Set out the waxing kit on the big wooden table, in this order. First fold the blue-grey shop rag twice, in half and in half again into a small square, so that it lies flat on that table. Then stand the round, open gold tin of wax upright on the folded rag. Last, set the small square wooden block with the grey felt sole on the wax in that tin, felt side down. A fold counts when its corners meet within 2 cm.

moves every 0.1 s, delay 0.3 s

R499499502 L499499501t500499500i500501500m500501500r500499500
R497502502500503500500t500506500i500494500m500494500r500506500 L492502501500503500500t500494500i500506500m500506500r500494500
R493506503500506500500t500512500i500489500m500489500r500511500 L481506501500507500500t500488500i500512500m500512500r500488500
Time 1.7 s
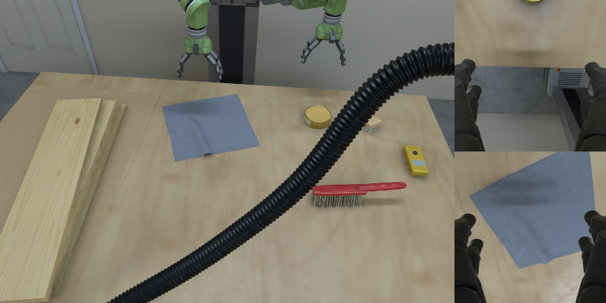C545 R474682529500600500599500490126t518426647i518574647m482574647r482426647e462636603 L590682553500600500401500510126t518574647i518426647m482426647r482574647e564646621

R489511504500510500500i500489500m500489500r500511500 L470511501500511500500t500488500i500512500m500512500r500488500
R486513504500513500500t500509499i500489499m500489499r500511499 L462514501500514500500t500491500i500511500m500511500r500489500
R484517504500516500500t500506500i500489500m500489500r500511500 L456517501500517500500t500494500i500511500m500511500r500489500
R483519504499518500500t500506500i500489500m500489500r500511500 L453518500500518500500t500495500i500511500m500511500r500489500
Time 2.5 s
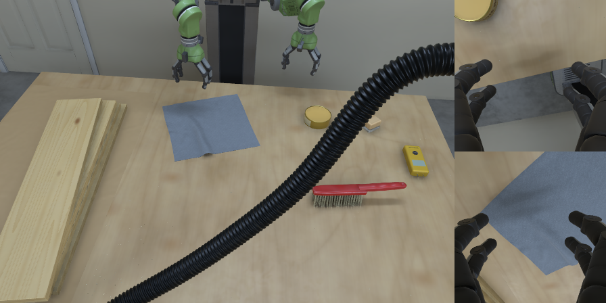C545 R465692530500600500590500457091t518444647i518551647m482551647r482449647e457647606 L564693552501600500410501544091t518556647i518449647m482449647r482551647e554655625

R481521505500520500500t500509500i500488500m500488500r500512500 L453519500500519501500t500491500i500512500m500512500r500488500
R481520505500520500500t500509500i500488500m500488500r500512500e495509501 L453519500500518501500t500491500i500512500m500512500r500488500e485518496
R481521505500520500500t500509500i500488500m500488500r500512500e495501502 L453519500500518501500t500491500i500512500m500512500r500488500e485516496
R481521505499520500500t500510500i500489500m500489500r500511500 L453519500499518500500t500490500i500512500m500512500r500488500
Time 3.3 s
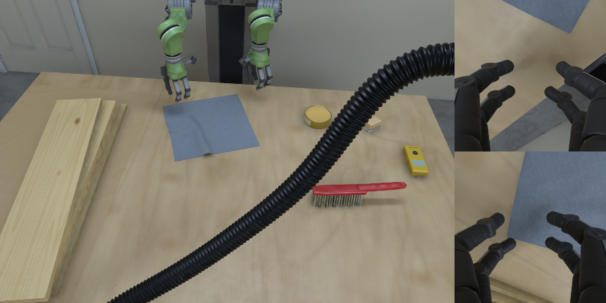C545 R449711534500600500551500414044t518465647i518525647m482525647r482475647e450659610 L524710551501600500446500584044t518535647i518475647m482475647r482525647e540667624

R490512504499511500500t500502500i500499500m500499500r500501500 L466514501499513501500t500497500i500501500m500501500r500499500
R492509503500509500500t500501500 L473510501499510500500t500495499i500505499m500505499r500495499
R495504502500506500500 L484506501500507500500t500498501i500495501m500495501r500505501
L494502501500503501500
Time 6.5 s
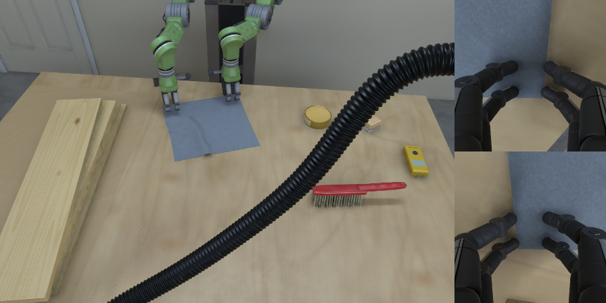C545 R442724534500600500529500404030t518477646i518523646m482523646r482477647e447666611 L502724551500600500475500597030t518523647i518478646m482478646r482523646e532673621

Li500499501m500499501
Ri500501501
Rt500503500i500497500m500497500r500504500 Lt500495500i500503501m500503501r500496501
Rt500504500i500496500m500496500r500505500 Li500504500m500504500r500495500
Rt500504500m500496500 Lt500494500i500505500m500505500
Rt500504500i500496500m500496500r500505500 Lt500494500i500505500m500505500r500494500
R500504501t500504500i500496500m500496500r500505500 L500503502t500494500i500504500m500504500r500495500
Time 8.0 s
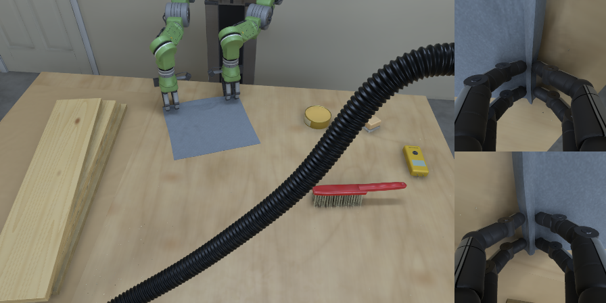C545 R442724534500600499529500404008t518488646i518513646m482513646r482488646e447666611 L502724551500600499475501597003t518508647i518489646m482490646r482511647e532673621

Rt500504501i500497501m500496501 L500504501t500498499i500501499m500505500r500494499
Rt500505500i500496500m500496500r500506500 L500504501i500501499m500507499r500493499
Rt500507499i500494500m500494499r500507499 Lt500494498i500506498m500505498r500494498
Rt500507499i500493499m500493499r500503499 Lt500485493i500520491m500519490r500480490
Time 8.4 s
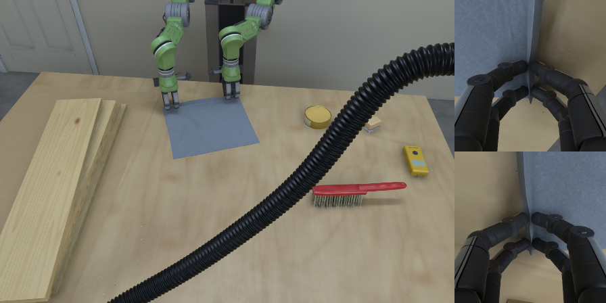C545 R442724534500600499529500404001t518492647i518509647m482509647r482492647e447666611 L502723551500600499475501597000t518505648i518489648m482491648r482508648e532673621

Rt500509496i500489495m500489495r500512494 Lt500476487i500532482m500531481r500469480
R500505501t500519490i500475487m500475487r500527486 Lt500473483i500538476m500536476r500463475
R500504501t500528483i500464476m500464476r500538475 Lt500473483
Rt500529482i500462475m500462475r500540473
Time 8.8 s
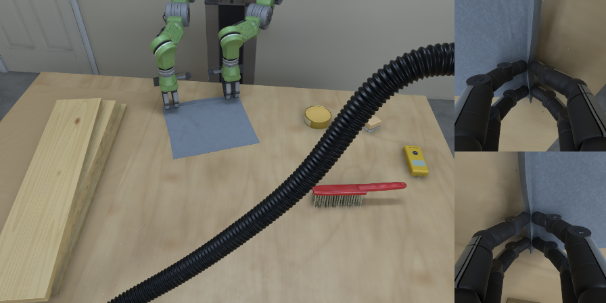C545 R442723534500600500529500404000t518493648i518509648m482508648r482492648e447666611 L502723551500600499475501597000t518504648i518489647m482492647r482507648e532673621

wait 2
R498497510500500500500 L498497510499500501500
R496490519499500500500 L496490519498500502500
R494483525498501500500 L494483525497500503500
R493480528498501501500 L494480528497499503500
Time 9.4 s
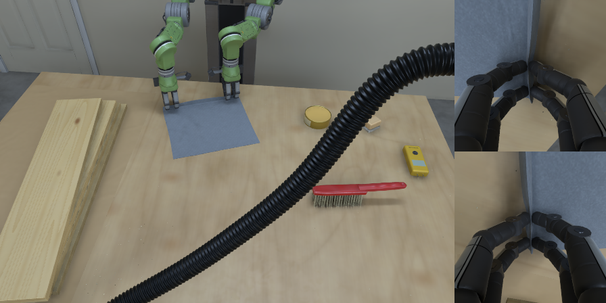C545 R442723536500600500529500404000t518494648i518509648m482508648r482493648e447667613 L501723553499600498475501597000t518504647i518489647m482492647r482507648e532673623

R494480528498501501500 L494481528497499503500
R494481527498500501500 L494481526498500502500
R493482526499500500500 L494482525498500502500
R493482525499501500500 L494482525497500503500
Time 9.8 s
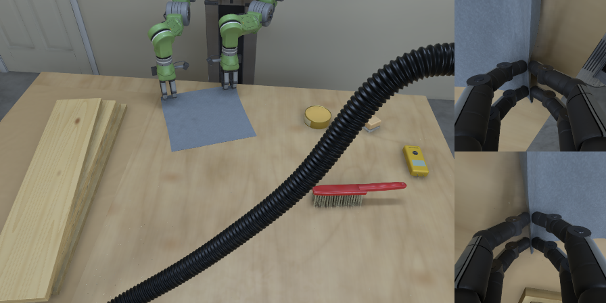C545 R439715547499600495528496404000t518494648i518509648m482508648r482493648e447669624 L498715564495600493474505596000t518504647i518489647m482492647r482507648e535673633

R493481525499501500500 L493482526497500503500
R494480526498501501500 L494480526497500503500
R495477524498501501500 L495478523496499503500e505501515
R496474519498501500500 L497475518495499504500e504503510
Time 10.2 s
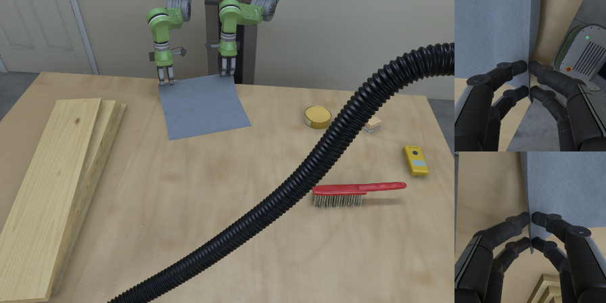C545 R436708557499600493528494404000t518494648i518509648m482508648r482493648e446669634 L496708573491599489474508596000t518504647i518489647m482492647r482507648e538672643

R499473505501501500500e500492505 L499474506495500503500e501500503
R502473493505500500500e499492492 L502473493495500502500e497498494
R505476481507500499500 L505476483495500501500e495498488
R506479475507500499500 L507481478496500501500
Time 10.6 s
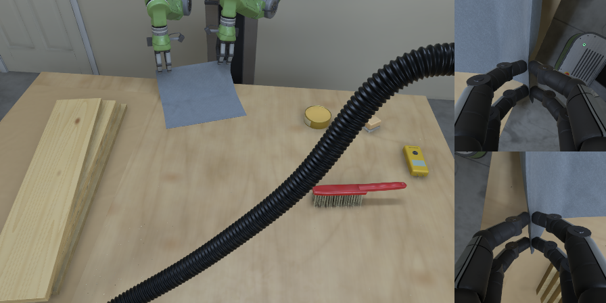C545 R434698564498599490526491404000t518494648i518509648m482508648r482493648e446666640 L494697580487597482473514595000t518504647i518489647m482492647r482507648e541672648

R506483478505500499500 L507485479496500501500
R505488485 L506489484497500501500
R504491493500500500500 L503492493
R502496499500500500500
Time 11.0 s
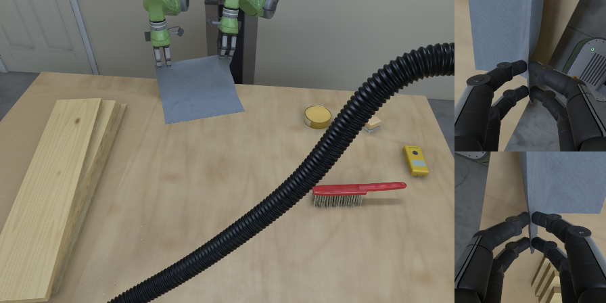C545 R436689555499600500527500404000t518494648i518509648m482508648r482493648e445655627 L496689571485596476472520594000t518504647i518489647m482492647r482507648e539671643

L500499502499499500500
hold
hold
L501500500
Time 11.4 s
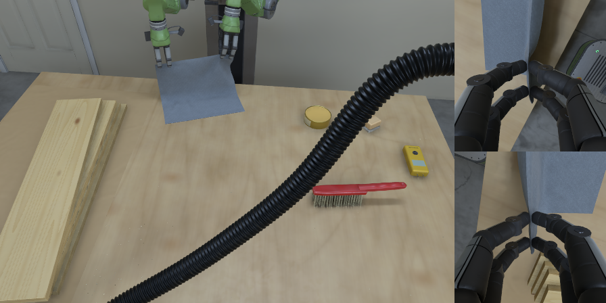C545 R437687553500600500526501404000t518494648i518509648m482508648r482493648e446652624 L497687569485595474472521594000t518504647i518489647m482492647r482507648e538670641

hold
hold
hold
R500499502
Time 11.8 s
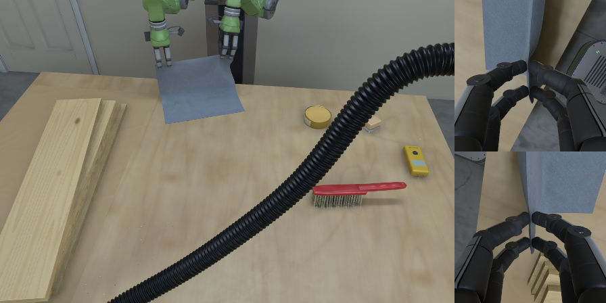C545 R437687552500600500526500404000t518494648i518509648m482508648r482493648e446652624 L497687569485595474472521593000t518504647i518489647m482492647r482507648e538670641

hold
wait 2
R503505492 L503505491502501499500
R506511481 L505511480504501498500
R508516471 L507516470506501496500
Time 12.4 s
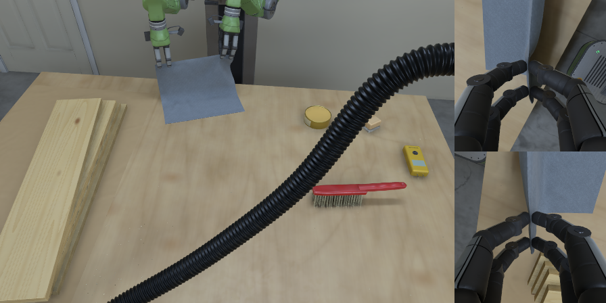C545 R437687553500600500526500404000t518494648i518509648m482508648r482493648e445652624 L497687569485595474472521593000t518504647i518489647m482492647r482507648e538670641

R509519466499501500500 L508519465507500495500
R509520465 L509520463507500496500
R510519466 L509519464507501496500
R510519466 L509519465507501495500
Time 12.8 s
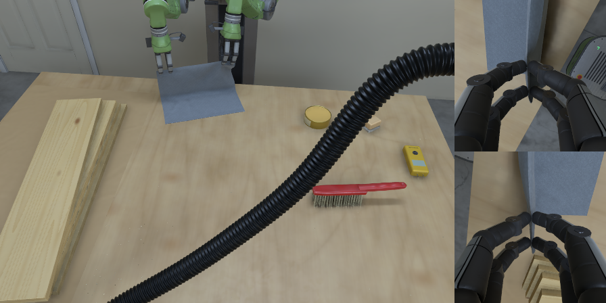C545 R440694542500600501526501403000t518494648i518509648m482508648r482493648e446657614 L500694557490598482474514595000t518504647i518489647m482492647r482507648e535668631

R510520467498501500500 L509521465507500495500
R509524469497501500500 L508524467506500496500
R508528472496501499500 L508528470505501496500
R507531477494500499500 L506532476503501498500
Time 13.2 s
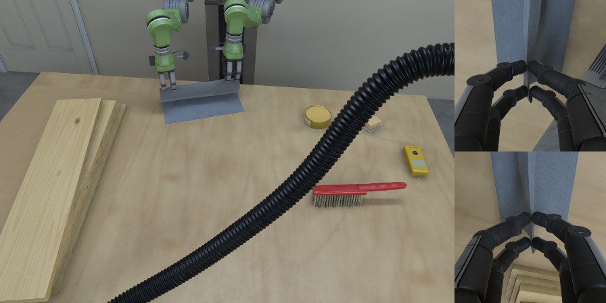C545 R444702528500600501526501403000t518494648i518509648m482508648r482493648e448658601 L503702544496600493475506597000t518504647i518489647m482492647r482507648e532664614

R505531483492500500500 L504533483
R504527491493500500500 L503529490
R502520496494500500500 L502522495
R501511499 L501511499
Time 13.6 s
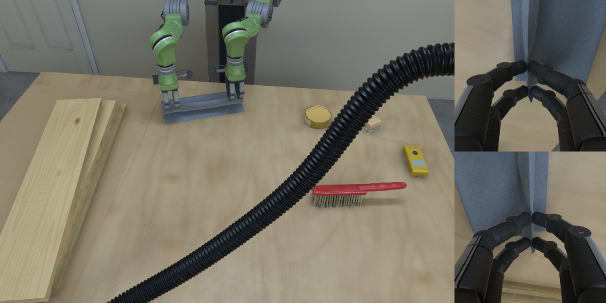C545 R447716515500600495525495403000t518494648i518509648m482508648r482493648e449658597 L506716530500600501476499597000t518504647i518489647m482492647r482507648e530663603

R500504501498500500500
R500499501 L500500501
hold
hold
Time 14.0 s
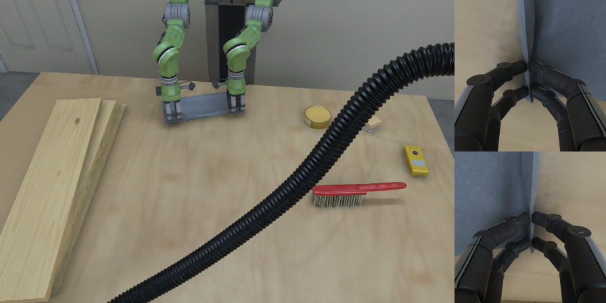C545 R448722514500600490525490404000t518494648i518509648m482508648r482493648e449661598 L507722529500600500476500597000t518504647i518489647m482492647r482507648e530665603

hold
L500499502
R500498503 L501499503
hold
hold
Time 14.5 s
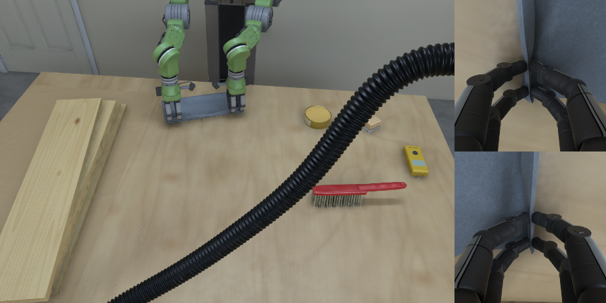C545 R448722514500599489525490404000t518494648i518509648m482508648r482493648e449661598 L507722529500600500476500597000t518504647i518489647m482492647r482507648e530666603

L500499501
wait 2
Rt500528483 Lr500464475
Rt500521487i500470481m500470481r500531480 Lt500481487i500530482m500529482r500471481
Rt500502495i500491493m500491493r500509493 Lt500499495i500511493m500508493r500492493
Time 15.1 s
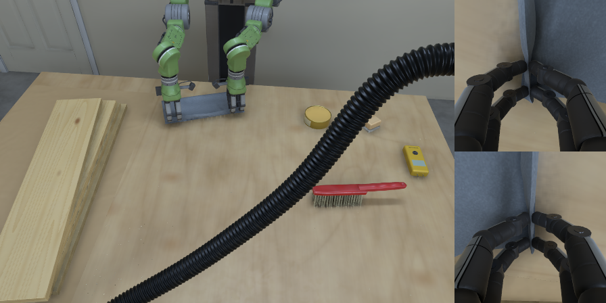C545 R447722514500599489525490404000t518494648i518509648m482508648r482493648e449661598 L507722529500600500476500597000t518504647i518489647m482492647r482507648e531666603

Rt500486498i500510498m500511498r500488498 Lt500515499i500492499m500489499r500512499
Rt500483499i500515500m500515499r500483499 Lt500518500i500487500m500485500r500516499
Rt500482501i500518502m500517501r500481500 Lt500519501i500483501m500482501r500518501
Rt500492501i500510501m500510501r500489501 Lt500509501i500490501m500490501r500510501
Rt500499500i500503500m500503500r500497500 Lt500502500i500497500m500497500
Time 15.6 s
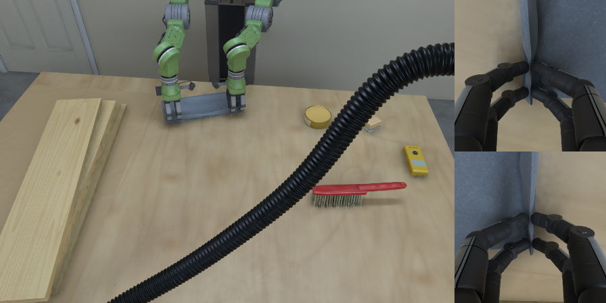C545 R447722514500599489525490404021t518481646i518517646m482517646r482483646e449662598 L507722529500600500476500597021t518519646i518483646m482483646r482517646e531666603

R500498502 L500498501t500498500
R500489502m500499500 L500493501r500499500
R500479503 L501485502
R498476506500494500500 L503478501
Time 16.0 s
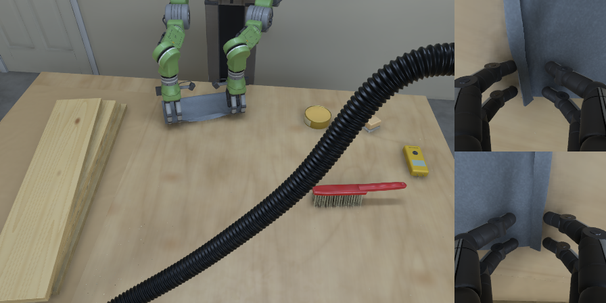C545 R447721514500599489525490404031t518477646i518524646m482524646r482476646e449662598 L507722529500600500476500597032t518524647i518476646m482476646r482524647e531666603

R496480510501486501500 L507475501
R495487510501478502500 L515475499499497500500
R496494508502472502500 L525479497497494500500
R496498507502470502500 L532483495496492500500
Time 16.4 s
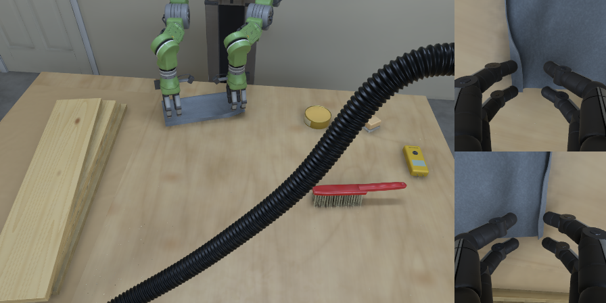C545 R446712516501599490538490408030t518477646i518523646m482523646r482477646e449661599 L509713529500600499476500597031t518523647i518477646m482477646r482523647e531662603

R497499507502469502500 L535487494496492500500
R497500508502469502500 L536489494497492500500
R496500508502469502500 L536489495496493500500
R495501509502469502500 L536489495496493500500
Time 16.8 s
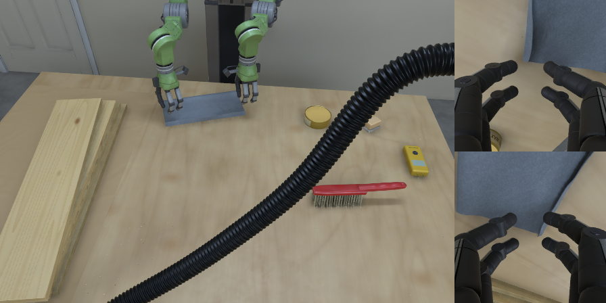C545 R445712519502600493574494433030t518477646i518523646m482523646r482477646e447661600 L522706526500600494465506593031t518523647i518477646m482477646r482523647e537661604

R494501510502470501500 L536488495496492500500e515502498
R494501510502470501500 L535489495496492500500
R495502510502469502500 L533490495497493500500
R496502509501471502500 L529491496497494500500
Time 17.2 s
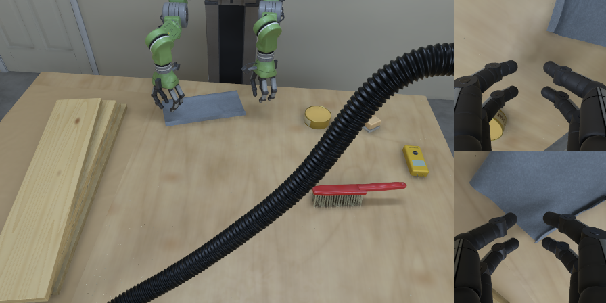C545 R443712522502600496594497467030t518477646i518523646m482523646r482477646e446661601 L536702523500599489456510589031t518523647i518477646m482477646r482523647e543662605

R496502509501474502500 L525491497497495500500
R496500507501479501500 L519493498498496500500
R497500506501484501500 L515494498498497500500
R498500504501491501500 L508497500
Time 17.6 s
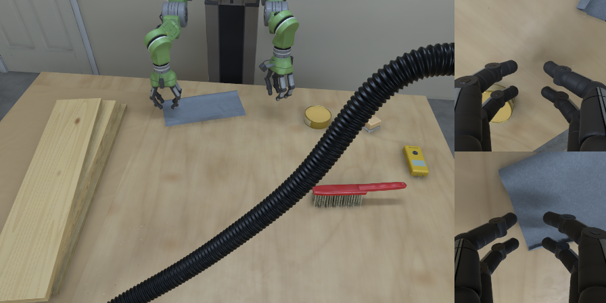C545 R440714526500600499599500513030t518477646i518523646m482523646r482477646e446661603 L550698521501599484447514584031t518523647i518477646m482477646r482523647e549661605

L503498501499499500500
hold
hold
hold
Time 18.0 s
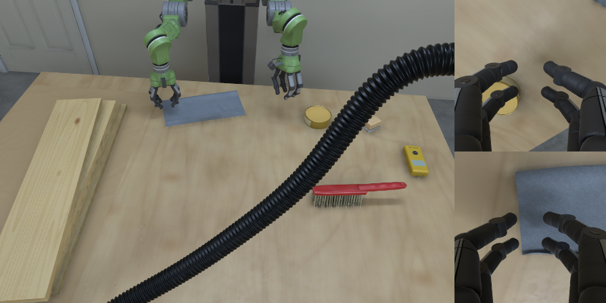C545 R440714527499600500597500524030t518477646i518523646m482523646r482477646e446661603 L553697520501598483445515582031t518523647i518477646m482477646r482523647e550661604

hold
R500510501
R500521500500500499500
R500524501
R500519501
R500511502
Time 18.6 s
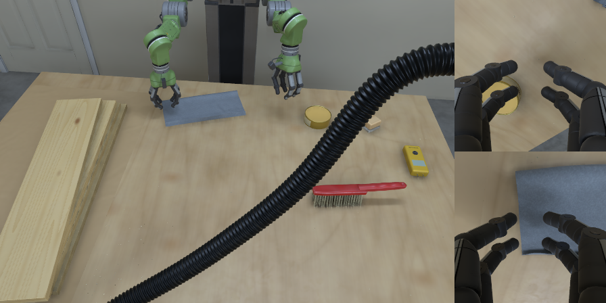C545 R440717527500600500597500524030t518477646i518523646m482523646r482477646e446662603 L553697520501598482445515582031t518523647i518477646m482477646r482523647e550661604

hold
R500501502
hold
hold
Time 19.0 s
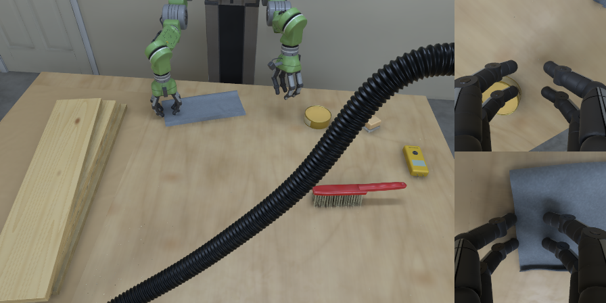C545 R440724526500600500597500524030t518477646i518523646m482523646r482477646e446664604 L553697520501598482445515582031t518523647i518477646m482477646r482523647e550661604

Ri500500501m500501501
R499502502
hold
R500503502
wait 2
Rm500502501
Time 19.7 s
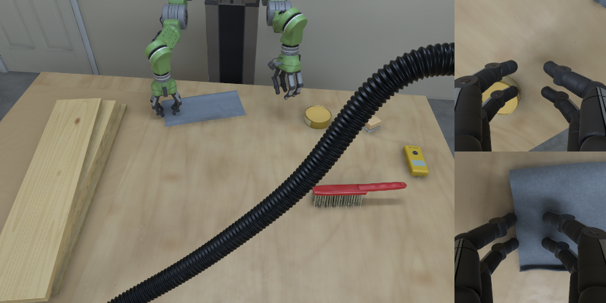C545 R440724526501600500597499524029t518477646i518522646m482522646r482477646e445664603 L553697520501598482445515582031t518523647i518477646m482477646r482523647e550661604

Ri500501501
Rt500502500i500498500m500498500r500502500
Rt500504500i500495500m500495500r500504500
Rr500504500
Rt500504500i500496500m500496500r500504500
Rt500504500i500496500m500496500r500504500
Rt500504500r500504500
R498503502t500504500i500497501m500497501r500504500
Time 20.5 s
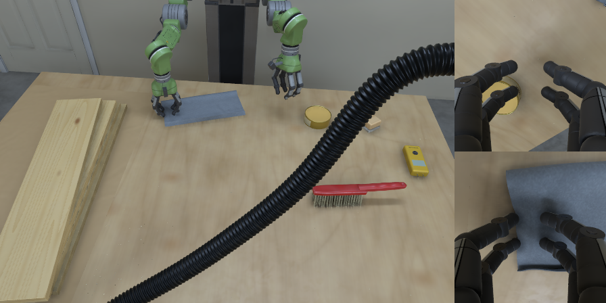C545 R440724526501600500597499524021t518481646i518518646m482518646r482480646e446664603 L553697520501598482445515582031t518523647i518477646m482477646r482523647e550661604

Rt500504500i500497501m500497501r500504500
R499503502t500504500i500497501m500497501r500504500
Rt500504500i500497500m500496500r500505500
Rt500504500i500497500m500496500r500505500
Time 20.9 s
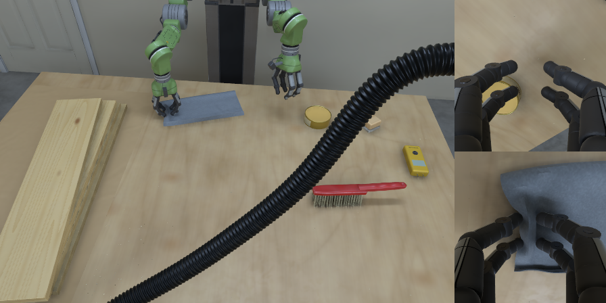C545 R440724526501600500597499524013t518485646i518514646m482514646r482484646e445664603 L553697520501598482445515582031t518523647i518477646m482477646r482523647e550661604

Rt500505500i500497501m500496501r500505500
Rt500505500r500506500
Rt500505500i500496500m500501500
Rt500505500i500495500r500503499
